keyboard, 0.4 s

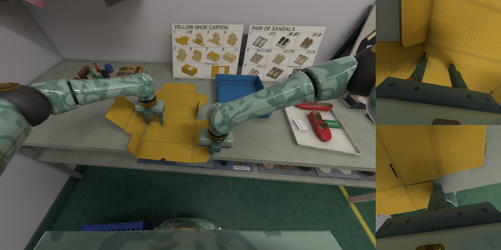R 96 482 241, -1 100 0, 100 1 -8, 0. L -158 480 395, 0 100 0, 100 0 -8, 53. Base. Head 0 52. Camera 494, 0 79 62, 100 0 0

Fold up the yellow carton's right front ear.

R> a5 r24 j7 L> x1
